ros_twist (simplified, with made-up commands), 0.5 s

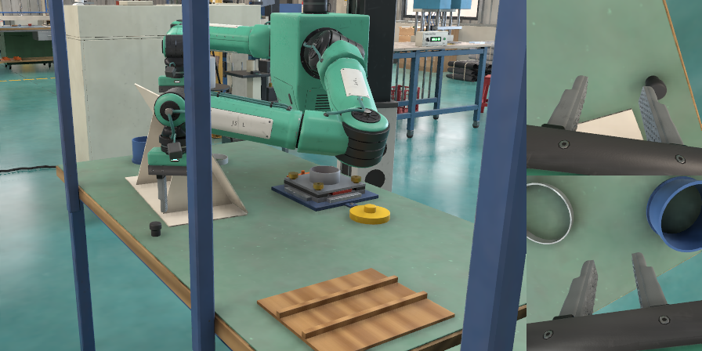R 444 -139 922, 0 1 -100, 99 -12 0, 35. L 503 521 852, 0 -1 -100, 96 -29 0, 52. Base. Camera 595 1709 1262, -21 -94 -28, -98 22 1

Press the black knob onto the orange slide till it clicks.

right_twist: {linear: {x: 0.000, y: 0.000, z: 0.000}, angular: {x: 0.00, y: 0.00, z: 0.00}}
right_gripper: {position: 0.035}
left_twist: {linear: {x: -0.001, y: 0.000, z: 0.001}, angular: {x: 0.00, y: 0.00, z: 0.00}}
left_gripper: {position: 0.052}
cmd_vel: {linear: {x: 0.035, y: 0.011}, angular: {z: -0.168}}
